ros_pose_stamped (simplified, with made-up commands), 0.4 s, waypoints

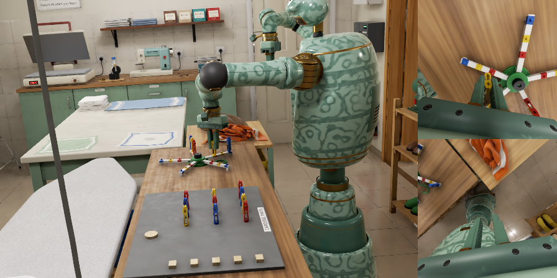R 299 -159 329, 0 0 -100, 0 -100 0, 21. L 403 234 88, 0 2 -100, 99 -11 0, 12. Base. Camera -371 1798 598, 44 -86 -27, -90 -44 -7
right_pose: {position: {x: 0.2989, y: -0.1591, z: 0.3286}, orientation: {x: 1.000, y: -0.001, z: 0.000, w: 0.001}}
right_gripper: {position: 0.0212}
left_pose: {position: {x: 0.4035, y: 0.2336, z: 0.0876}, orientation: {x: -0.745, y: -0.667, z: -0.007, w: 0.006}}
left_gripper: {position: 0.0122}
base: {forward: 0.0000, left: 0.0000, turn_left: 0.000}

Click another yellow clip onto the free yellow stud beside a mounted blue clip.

right_pose: {position: {x: 0.2988, y: -0.1589, z: 0.3284}, orientation: {x: 1.000, y: -0.001, z: 0.000, w: 0.001}}
left_pose: {position: {x: 0.4214, y: 0.1369, z: 0.0842}, orientation: {x: -0.794, y: -0.608, z: -0.006, w: 0.005}}
left_gripper: {position: 0.0002}
base: {forward: 0.0000, left: -0.0001, turn_left: 0.000}
